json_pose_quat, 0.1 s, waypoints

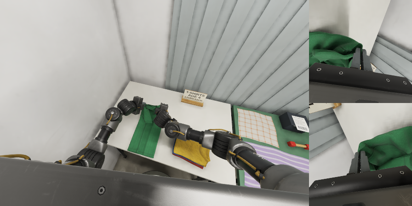R 589 4 122, 76 3 -65, -65 19 -74, 4. L 613 136 122, 64 -33 -70, 67 -20 71, 4. Base. Head 6 54. Camera 129 8 820, 58 6 -81, 10 -99 0
{"right": {"position": [0.589, 0.004, 0.122], "rotation": [0.329, -0.583, 0.699, -0.253], "gripper": 0.004}, "left": {"position": [0.613, 0.136, 0.122], "rotation": [0.347, 0.752, 0.530, 0.178], "gripper": 0.004}, "base": [0.000, 0.000, 0.000], "head": [0.104, 0.941]}

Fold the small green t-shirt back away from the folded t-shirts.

{"right": {"position": [0.585, 0.003, 0.125], "rotation": [0.331, -0.582, 0.698, -0.255], "gripper": 0.005}, "left": {"position": [0.609, 0.136, 0.124], "rotation": [0.351, 0.751, 0.528, 0.183], "gripper": 0.005}, "head": [0.092, 0.941]}
